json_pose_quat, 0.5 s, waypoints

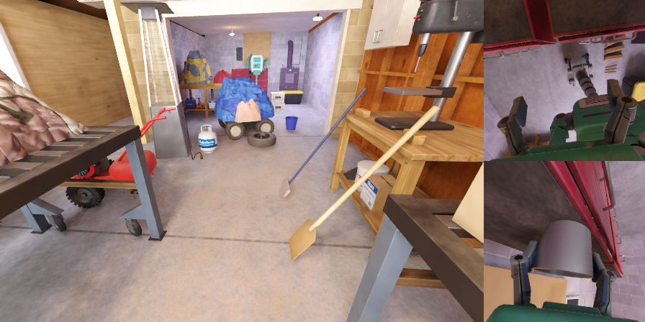R 527 -208 1296, 49 42 -77, -64 77 1, 80. L 438 180 1471, 0 0 -100, 0 -100 0, 116. Base. Camera -8389 519 1344, 90 1 -43, 0 -100 -2
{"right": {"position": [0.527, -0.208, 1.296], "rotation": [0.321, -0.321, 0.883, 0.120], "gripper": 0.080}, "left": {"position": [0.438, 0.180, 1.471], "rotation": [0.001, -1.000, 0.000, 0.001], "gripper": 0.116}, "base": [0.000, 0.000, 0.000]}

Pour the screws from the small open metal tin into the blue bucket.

{"right": {"position": [0.527, -0.210, 1.296], "rotation": [0.322, -0.319, 0.884, 0.113], "gripper": 0.070}, "left": {"position": [0.438, 0.178, 1.471], "rotation": [0.000, -1.000, 0.000, 0.000]}, "base": [0.000, 0.016, 0.033]}
